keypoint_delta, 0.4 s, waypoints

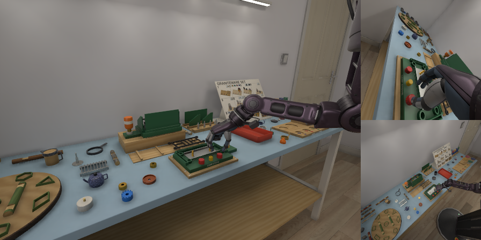R 137 291 590, -7 100 6, -99 -7 13, 28, tips 13 19 104, 20 59 105, 5 60 105, -8 34 55, -18 33 48. Base. Camera 355, 0 29 96, 100 1 0

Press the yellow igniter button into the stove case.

R503499501451502488448479456t500499500i500500500m500501500r500500500l501500503
